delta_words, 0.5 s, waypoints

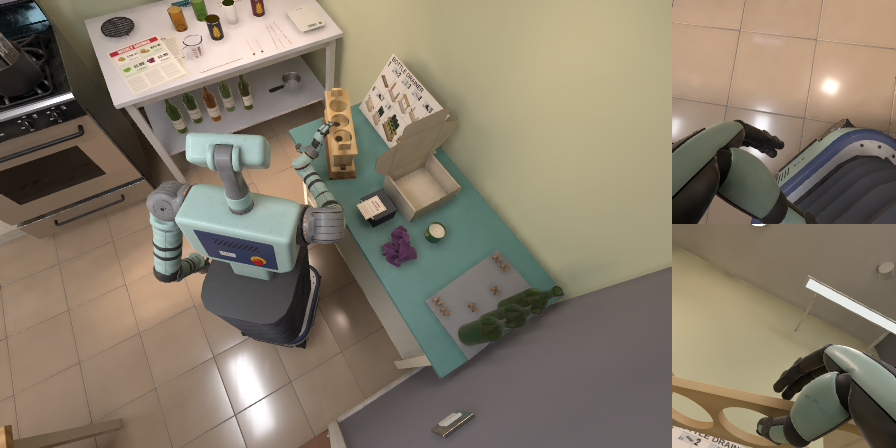R 20 1054 965, 67 -3 74, 10 -99 -13, 28, tips 12 19 105, 17 59 105, 4 60 105. L -493 1568 484, 79 62 0, 61 -78 -13, 81, tips 13 10 103, 18 -89 104, 3 -90 105. Base. Camera 2036, 4 90 43, 100 -4 0

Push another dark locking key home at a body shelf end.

R left 24 up 4 near 26 close 1t500499500i500500500m500500500 L right 0 tipaway 0t500500500i500500500m500500500 B500500500
